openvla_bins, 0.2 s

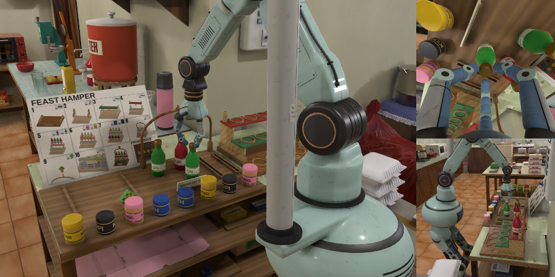R -51 10 1196, -3 92 40, -54 -35 77, 29, tips 0 -21 147, 20 12 147, -20 11 147. Base. Camera 634, 3 -92 -40

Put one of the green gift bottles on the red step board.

128 134 131 128 128 128 14 128 131 128 126 127 128 130 127 128 128 128 128
